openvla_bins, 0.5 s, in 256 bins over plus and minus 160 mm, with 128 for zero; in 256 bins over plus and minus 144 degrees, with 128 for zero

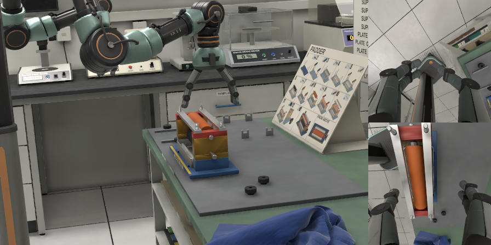R 72 -61 1678, 5 97 23, 98 -9 18, 123, tips 0 -72 147, 12 68 148, -12 68 148. L -281 -184 2218, 5 97 23, 91 5 -42, 32, tips 0 25 146, 12 -24 147, -12 -24 147. Base. Camera 1332, -5 -97 -23

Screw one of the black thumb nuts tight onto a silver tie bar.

139 132 105 128 127 127 219 128 137 128 128 119 128 128 120 128 128 128 128 128 128 128 65 128 128 128 128 128 128 128 128 128 128 128 128
